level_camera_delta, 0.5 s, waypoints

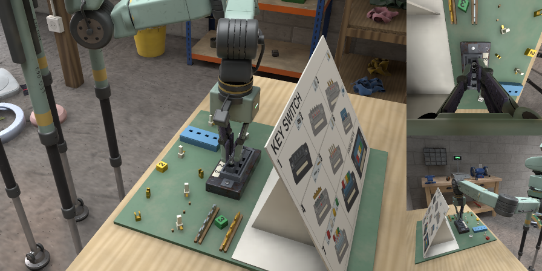R 57 550 697, 0 100 0, -92 0 39, 9. Base. Camera 642, 0 59 81, 100 1 0

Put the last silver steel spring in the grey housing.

R500508501500500500499 B500500500
